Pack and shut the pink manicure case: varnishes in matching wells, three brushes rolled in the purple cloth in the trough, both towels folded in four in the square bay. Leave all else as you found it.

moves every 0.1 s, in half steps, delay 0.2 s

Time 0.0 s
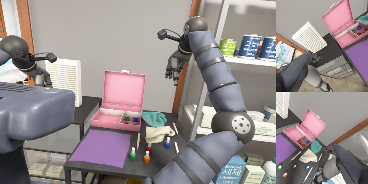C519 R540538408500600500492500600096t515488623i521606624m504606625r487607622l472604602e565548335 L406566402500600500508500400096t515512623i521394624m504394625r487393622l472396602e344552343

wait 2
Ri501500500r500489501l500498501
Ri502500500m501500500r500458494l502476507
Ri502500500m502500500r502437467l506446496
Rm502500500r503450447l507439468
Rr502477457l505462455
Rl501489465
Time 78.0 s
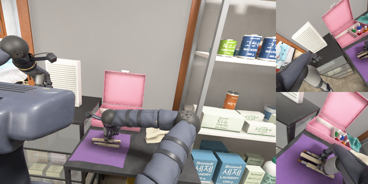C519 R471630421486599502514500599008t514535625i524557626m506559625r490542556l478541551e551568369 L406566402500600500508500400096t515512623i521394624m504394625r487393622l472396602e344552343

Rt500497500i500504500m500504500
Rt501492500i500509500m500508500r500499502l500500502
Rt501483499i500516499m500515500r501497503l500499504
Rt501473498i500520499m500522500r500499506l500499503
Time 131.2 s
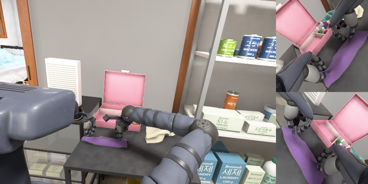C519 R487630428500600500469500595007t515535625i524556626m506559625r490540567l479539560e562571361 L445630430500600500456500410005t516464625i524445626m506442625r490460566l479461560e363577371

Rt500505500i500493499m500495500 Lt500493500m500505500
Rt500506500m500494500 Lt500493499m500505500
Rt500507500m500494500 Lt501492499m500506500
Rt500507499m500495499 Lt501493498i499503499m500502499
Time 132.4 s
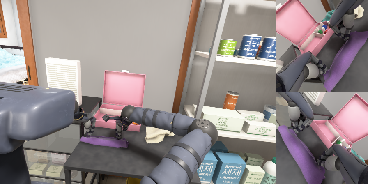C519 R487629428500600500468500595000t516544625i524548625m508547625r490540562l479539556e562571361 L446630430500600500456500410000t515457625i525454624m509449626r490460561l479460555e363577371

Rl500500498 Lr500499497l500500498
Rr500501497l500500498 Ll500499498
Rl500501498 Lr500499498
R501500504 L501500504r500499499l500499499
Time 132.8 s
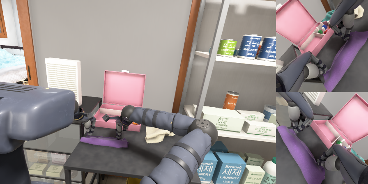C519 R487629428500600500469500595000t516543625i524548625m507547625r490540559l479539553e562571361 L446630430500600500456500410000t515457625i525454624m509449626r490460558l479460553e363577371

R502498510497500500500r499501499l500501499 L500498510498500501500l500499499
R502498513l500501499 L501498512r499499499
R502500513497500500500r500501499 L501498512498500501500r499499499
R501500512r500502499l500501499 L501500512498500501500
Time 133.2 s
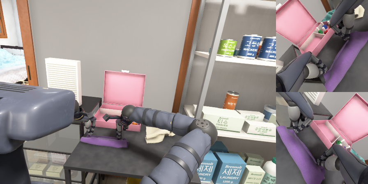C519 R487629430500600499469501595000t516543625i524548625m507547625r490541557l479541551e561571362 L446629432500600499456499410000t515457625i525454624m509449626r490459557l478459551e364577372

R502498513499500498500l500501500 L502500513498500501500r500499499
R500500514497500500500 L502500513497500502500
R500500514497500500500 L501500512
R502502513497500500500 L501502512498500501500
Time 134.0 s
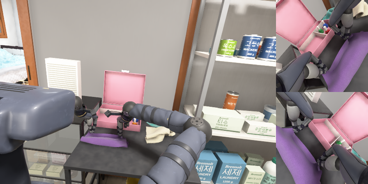C519 R488630435501600496469504595000t516543625i524548625m507547625r490543556l478542551e558572365 L446630437498600496456495410000t515456625i526454624m509449626r490457556l478458551e368579374

R501508512497500500500 L500506510
R500504507499500498500 L500504507
hold
R500500500
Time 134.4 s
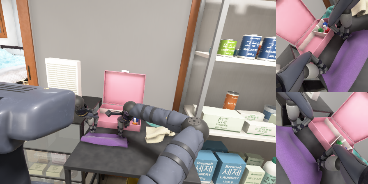C519 R488631438501600493469507595000t516543625i524548625m507547625r490543556l478542551e557573367 L446631439497600494456493410000t515456625i526454624m509449626r490457556l478458551e370580375

hold
hold
R500500503 L501500504
R502500506 L502500506
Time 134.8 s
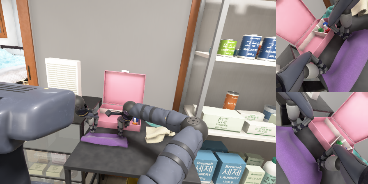C519 R488631438502600494469507595000t516543625i524548625m507547625r490543556l478542551e557573367 L447631439497600494456493410000t515456625i526454624m509449626r490457556l478458551e370580375

R503500508 L503500508e504496499
R503500508503500500500 L502500510502498499500e506496501
R500500507 L502498510e506498501
R500502507 L502500510502500499500
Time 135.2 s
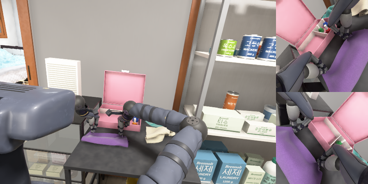C519 R488631440502600494469506595000t516543625i524548625m507547625r490543556l478542551e557573367 L447631441497600495457494410000t515456625i526454624m509449626r490457556l478458551e372579375

R501500509501500502500 L502500510
R503500508 L502500510502500499500
R503500508503500500500 L503500508503500498500
R500500507e497494500 L501500509
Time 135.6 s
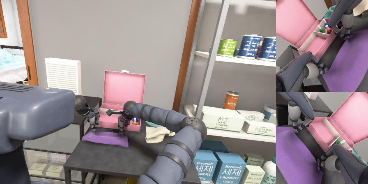C519 R489631441501600495469505595000t516543625i524548625m507547625r490543556l478542551e556573367 L448632443498600496457495410000t515456625i526454624m509449626r490457556l478458551e373580375

R501500504 L500500507
hold
R501500502
hold
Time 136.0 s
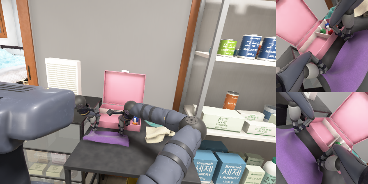C519 R489631442501600496469504595000t516543625i524548625m507547625r490543556l478542551e556573367 L448632445499600497457496410000t515456625i526454624m509449626r490457556l478458551e373580376

hold
R498500501 L501498502
R498500504t501518493i497492497m498494497r500500501l501499501 L502498503t502481493i496505498m497509495r500500501l500500501
R498500504t500504497i500502499m499503499r500498504l500500503 L503500505t501495497i498496500m498501497r500501504l501502503
R498500504t500491499i501510501m500513500r500497508l501498507 Lt500509499i499488501m499492499r500502508l501503505
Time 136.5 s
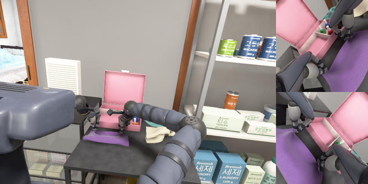C519 R489631443501600496469504595000t516543625i524548625m507547625r490543556l478542551e556573368 L448631445499600497457496410000t515456625i526454624m509449626r490457556l478458551e374580376

Rt500487500i501512501m500514501r500499505l500498504 L501500502t501513499i500485501m499489499r500501505l500501504
Rt499486500i499512499m500512501r500500503l500499502 Lt501514499i499488499m499489500l500500503
Rt499493500i499506499r500500502l500500502 Lt500507500i500491500m499495501r500500502l500500502
Rt500498500r500499503 Lt500502500i500497500m500499500
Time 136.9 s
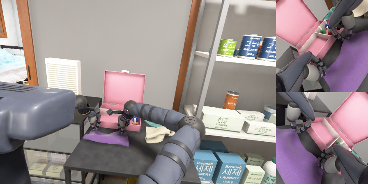C519 R488632443501600496469504595009t515535624i525559626m507559625r490541563l478540557e555573368 L448632446498600497456496410009t515465624i524442625m507440625r490459562l478461556e374581376

Rm500502500r500500502 Lr500500502l500500502
Rt500501500i500499501m500502501r500500502l500500501 Lt500499500i500501500r500500502
Rm500503501r500500501 Ll501500502
R501498502 L498498501r500501501
R501486502l501499501 L498484501
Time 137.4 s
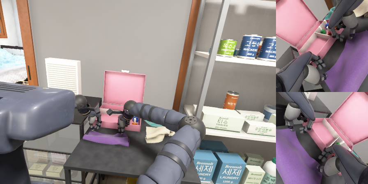C519 R488631443501600497469503595016t515531624i524563626m506562625r490540566l478540559e555573368 L449631445499600497456497410017t515469624i524437625m507438625r490459565l478461559e374581376

R498472501 L500468500
R499464498 L502460499
R499462498m500499500 L502460499
R500460500 L500458500
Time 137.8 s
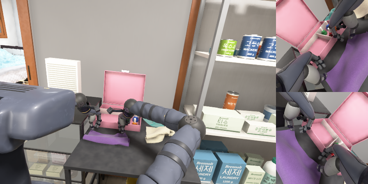C519 R488627444501600497469504595017t515531624i524562626m506564626r490540566l479539560e555571368 L448627446499600497457496410016t515469624i524438625m507438625r490460566l479461560e375578376

R499462498 L497458495
R491466491501506502500m500499500e495478493 L485458479500502500500e480472485
R483472483503510500500 L470458460502504499500
R476480473502514499500 L455464443502506499500
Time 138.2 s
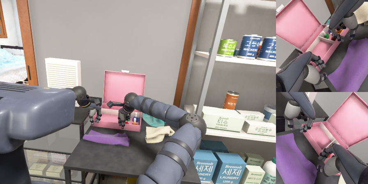C519 R488619443501600497469504595016t515531624i524562626m506563626r490540566l479539560e554568366 L448618445499600497456496410016t515469624i524438625m507438625r490460566l479461560e373574374

R474490470500518500500 L448472434502506499500
R473496468501520502500 L447476432500508500500
R473496468503520500500 L446476430500508500500
R473496468502518499500 L445476429500506500500e429492452
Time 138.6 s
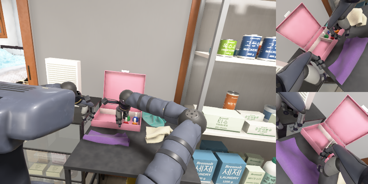C519 R483616438500600498481502598016t515531624i524562626m506562626r490540566l479539560e552563366 L438611432499600499453499412016t515469624i524438625m507438625r490460566l479461560e358570367

R473496468502518499500 L445476429500506500500e430492446
R473496468500518500500 L446478430499508498500e436498447
R474496470500518500500 L447478432499508498500e440502447
R476496473500516500500 L452480439500506500500
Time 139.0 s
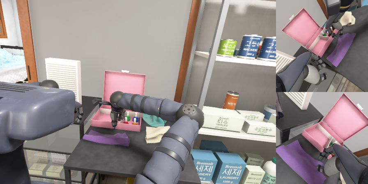C519 R477615431500600499495501600016t515531624i524562626m506562626r490540566l479539560e548559366 L427606417500600500448500415016t515469624i524438625m507438625r490460566l479461560e343569356

R481496477502514499500 L463482450500504500500
R489496488 L478490472
R498500497500502500500 L494496492498502501500
R501502502
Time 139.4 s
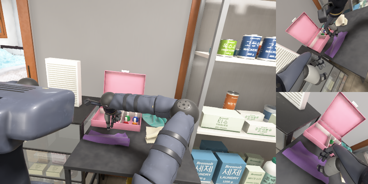C519 R472614425500600500506500600016t515531624i524562626m506562626r490540566l479539560e544556366 L417602405500600501445501417016t515469624i524438625m507438625r490460566l479461560e334570347

hold
R499500498t500496500i500504500m500504500
R499508498t500488500i500513500m500512500
R498516501t500480500i500520500m500520500e497500502
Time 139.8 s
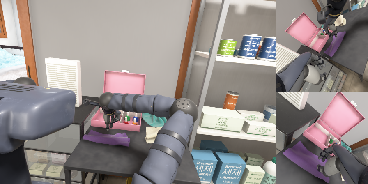C519 R473614425500600500507500600016t515531624i524562626m506562626r490540566l479539560e544556366 L417602405500600500444500417016t515469624i524438625m507438625r490460566l479461560e335570347

R498522501t500476500i500524500m500523500
R497520500
R499520498 L499500498
R500520500
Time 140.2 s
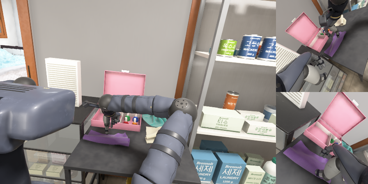C519 R472618425500600500506500600062t515509625i524586626m506585626r490540566l479539560e544556367 L417602405500600500444500417016t515469624i524438625m507438625r490460566l479461560e335570347

R498522501m500501500
R498522501
R498520501
R499520498 L500500500
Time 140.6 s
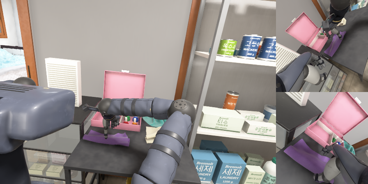C519 R472622425500600500506500600072t515503624i524590626m506590626r490540566l479539560e543558369 L417602405500600500444500417016t515469624i524438625m507438625r490460566l479461560e334570347

R499520498
R500520500
R498518501
R500516500e497500502
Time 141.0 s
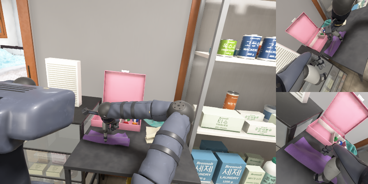C519 R471627425500600500506500600072t515503624i524590626m506590626r490540566l479539560e543560370 L417602405500600500444500417016t515469624i524438625m507438625r490460566l479461560e334570347

R500516500
R500516500
R500518500
R500516500
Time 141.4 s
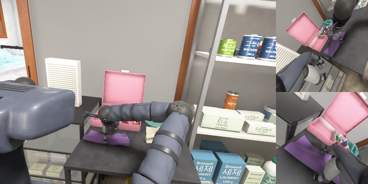C519 R471630426500600500506500600072t515503624i524590626m506590626r490540566l479539560e542561371 L417602405500600500444500417016t515469624i524438625m507438625r490460566l479461560e334570347

hold
R499502498
hold
hold
